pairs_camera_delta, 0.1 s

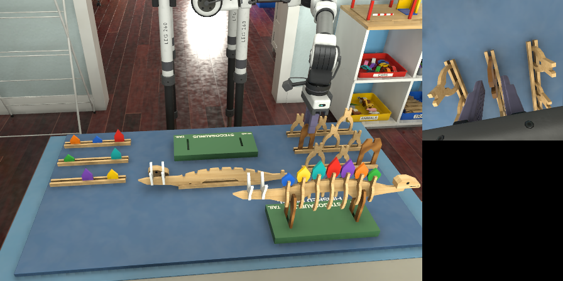R 300 -44 1132, -1 81 59, -9 -59 80, 26. Base. Camera 739, 1 -81 -59

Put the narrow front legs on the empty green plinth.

position x=-1 y=+11 z=+8 rotation rx=-0.1 ry=+0.0 rz=+0.0 | base forward=+0 left=+0 turn_left=+0.0
